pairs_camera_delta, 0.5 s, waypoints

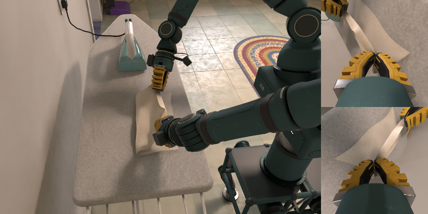R -8 -69 926, -22 97 -5, -24 -10 -97, 2. L 7 70 779, -35 7 93, 36 93 7, 2. Camera 1514, 0 -73 -68

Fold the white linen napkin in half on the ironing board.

R: position x=+24 y=+14 z=+20 rotation rx=+1.2 ry=-12.8 rz=+0.3 grip=+3 | L: position x=+25 y=+16 z=+17 rotation rx=-3.5 ry=+0.8 rz=+12.2 grip=+2
